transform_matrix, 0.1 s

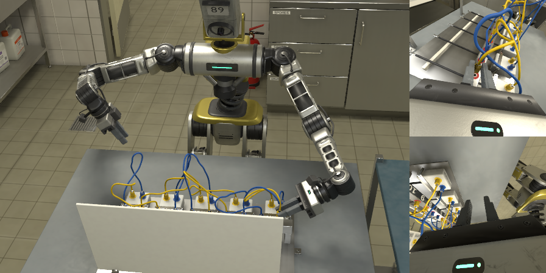R 379 -320 201, -9 47 -88, -98 -18 1, 28. L 621 241 127, 24 -86 -45, -96 -27 0, 15. Base. Camera 1820 221 1240, -81 -14 -57, -15 99 -4
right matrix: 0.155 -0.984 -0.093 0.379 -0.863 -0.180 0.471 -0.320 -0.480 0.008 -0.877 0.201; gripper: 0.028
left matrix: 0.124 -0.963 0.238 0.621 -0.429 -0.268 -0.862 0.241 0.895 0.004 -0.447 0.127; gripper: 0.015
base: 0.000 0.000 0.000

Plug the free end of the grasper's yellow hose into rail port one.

right matrix: 0.155 -0.984 -0.094 0.379 -0.863 -0.181 0.472 -0.320 -0.481 0.008 -0.877 0.201
left matrix: 0.127 -0.963 0.239 0.621 -0.432 -0.270 -0.860 0.242 0.893 0.006 -0.450 0.122; gripper: 0.000
